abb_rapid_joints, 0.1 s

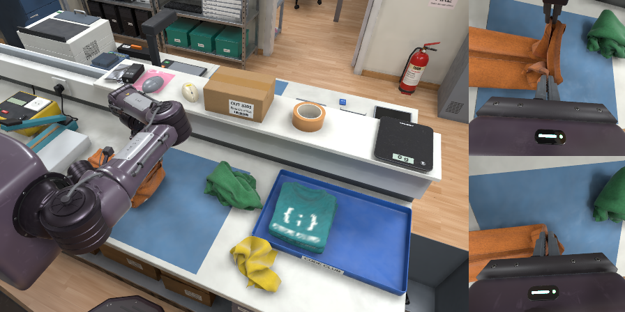R joints 90 5 -107 73 -79 -7 162, 535 -20 120, 16 -15 -98, -5 -99 14, 5. L joints 34 25 -93 122 68 -86 27, 385 -12 121, 57 -15 -81, -5 -99 14, 3. Torso joints 839. Base. Camera -108 -618 975, 64 29 -72, 40 -92 -1
T_ROB_R: MoveAbsJ [90.3,4.5,-106.6,73.2,-78.6,-7.0,161.5], vmax, fine, tool0;
T_ROB_R: g_MoveTo 5.0;
T_ROB_L: MoveAbsJ [33.9,25.0,-93.1,121.9,67.9,-86.4,26.7], vmax, fine, tool0;
T_ROB_L: g_MoveTo 2.8;
Set_torso [839.2];
Set_base [0.0,0.0,0.0];

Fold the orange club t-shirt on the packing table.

T_ROB_R: MoveAbsJ [90.3,4.4,-106.6,73.0,-78.7,-7.0,161.6], vmax, fine, tool0;
T_ROB_R: g_MoveTo 4.2;
T_ROB_L: MoveAbsJ [33.7,25.2,-92.9,122.1,67.9,-86.3,26.5], vmax, fine, tool0;
T_ROB_L: g_MoveTo 4.4;
Set_base [0.0,2.9,0.0];
